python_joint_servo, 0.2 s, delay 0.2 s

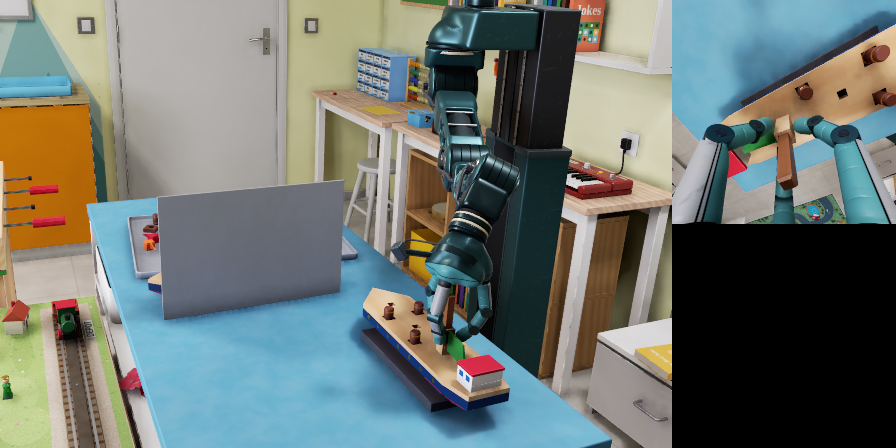R joints -76 67 42 -25 -74 -150, 295 612 101, 8 -2 -100, -73 -68 -4, 28, tips 0 -23 152, 19 11 152, -19 11 152. Torso joints 541. Base. Camera 690 1544 624, -21 -92 -34, -98 21 3
arm.servo_j([-1.320, 1.171, 0.734, -0.434, -1.299, -2.612])
arm.gripper.move(0.028)
arm.move_thumb(0.000, -0.023, 0.152)
arm.move_index(0.019, 0.011, 0.152)
arm.move_middle(-0.019, 0.011, 0.152)
torso.move(0.541)
base.move(0.000, 0.000, 0.000)

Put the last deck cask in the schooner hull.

arm.servo_j([-1.320, 1.234, 0.760, -0.426, -1.379, -2.650])
arm.gripper.move(0.031)
arm.move_index(0.021, 0.012, 0.152)
arm.move_middle(-0.021, 0.012, 0.152)
